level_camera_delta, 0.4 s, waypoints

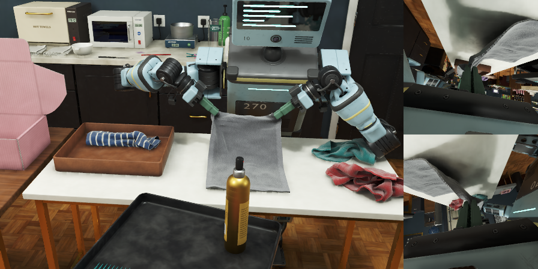R 48 519 1295, 75 65 -10, 11 2 99, 4. L 267 521 1268, -75 66 7, -10 0 -100, 3. Base. Camera 1477, 0 43 90, 100 -1 0

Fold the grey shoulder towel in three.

R502515519500500501501 L502513520499500499501 B500500499
